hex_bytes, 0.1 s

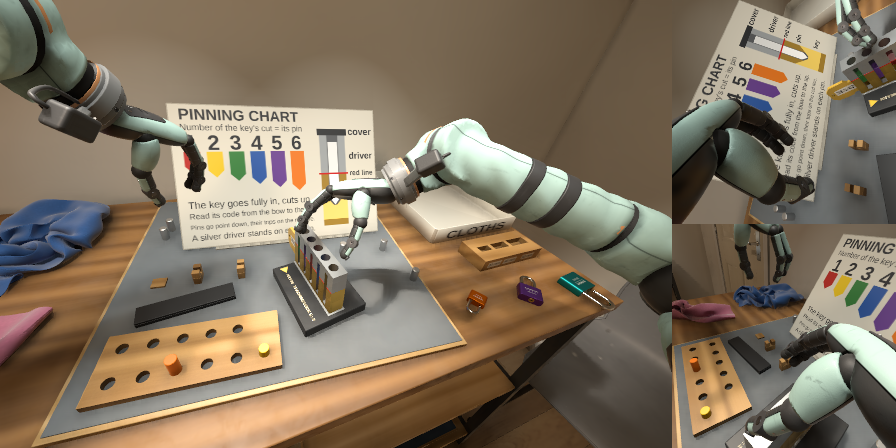R 3 223 287, -42 74 -53, -80 -3 59, 67, tips 12 2 105, 17 81 106, 3 82 105. L -197 177 310, -6 100 5, -47 2 -88, 36, tips 13 -15 105, 18 -64 105, 3 -64 106. Base. Head -16 17. Camera 374, 5 57 82, 100 -9 0

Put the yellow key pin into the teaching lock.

83F80585780776E7FF6B480082D8028067D38008007CD8008008008008008008008CB800800800800800800800800800800800800800800
